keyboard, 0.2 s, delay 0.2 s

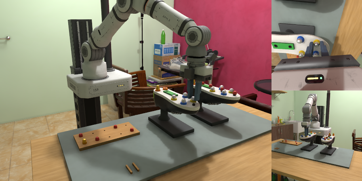R 217 262 749, 0 100 1, 60 1 -80, 22. Base. Camera 445, -1 30 95, 100 2 0

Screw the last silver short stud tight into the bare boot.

> q23
